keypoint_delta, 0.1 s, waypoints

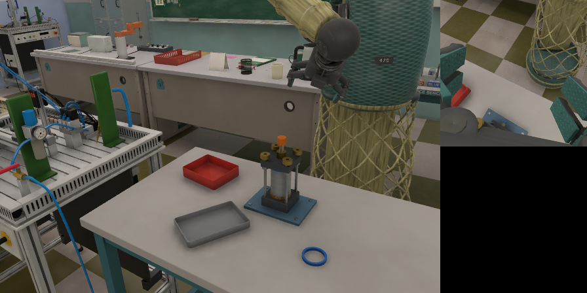R 237 287 955, 0 65 76, 91 32 -28, 112. Base. Camera 607, -2 43 90, 100 5 0

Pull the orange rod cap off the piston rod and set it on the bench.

R509504497505524488479540444 B500500500
